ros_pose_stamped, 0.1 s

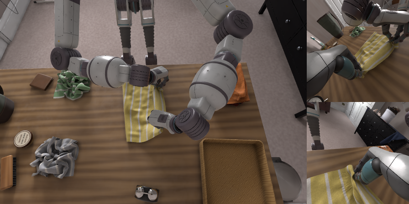R 522 174 825, 0 -1 -100, -64 77 0, 0, tips 19 46 152, 30 59 154, 4 57 152. L 776 182 885, -2 -3 -100, 33 94 -3, 0, tips 21 -48 154, 30 -63 154, 11 -63 156. Base. Camera 1000 196 1641, -41 -6 -91, -1 100 -6
right_pose: {position: {x: 0.5222, y: 0.1736, z: 0.8247}, orientation: {x: 0.343, y: -0.939, z: 0.003, w: 0.002}}
right_gripper: {position: 0.0000}
right_thumb: {thumb_x: 0.0192, thumb_y: 0.0464, thumb_z: 0.1517}
right_index: {index_x: 0.0299, index_y: 0.0589, index_z: 0.1536}
right_middle: {middle_x: 0.0042, middle_y: 0.0575, middle_z: 0.1524}
left_pose: {position: {x: 0.7761, y: 0.1823, z: 0.8852}, orientation: {x: -0.166, y: -0.986, z: 0.015, w: 0.008}}
left_gripper: {position: 0.0000}
left_thumb: {thumb_x: 0.0209, thumb_y: -0.0481, thumb_z: 0.1540}
left_index: {index_x: 0.0303, index_y: -0.0629, index_z: 0.1545}
left_middle: {middle_x: 0.0111, middle_y: -0.0629, middle_z: 0.1558}
base: {forward: 0.0000, left: 0.0000, turn_left: 0.000}

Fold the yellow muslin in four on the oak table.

right_pose: {position: {x: 0.5219, y: 0.1809, z: 0.8095}, orientation: {x: 0.342, y: -0.940, z: 0.002, w: 0.000}}
right_thumb: {thumb_x: 0.0258, thumb_y: 0.0780, thumb_z: 0.1378}
right_index: {index_x: 0.0285, index_y: 0.0367, index_z: 0.1421}
right_middle: {middle_x: 0.0067, middle_y: 0.0485, middle_z: 0.1473}
left_pose: {position: {x: 0.7749, y: 0.1929, z: 0.8716}, orientation: {x: -0.168, y: -0.986, z: 0.012, w: 0.007}}
left_thumb: {thumb_x: 0.0260, thumb_y: -0.0892, thumb_z: 0.1343}
left_index: {index_x: 0.0281, index_y: -0.0405, index_z: 0.1427}
left_middle: {middle_x: 0.0066, middle_y: -0.0483, middle_z: 0.1473}
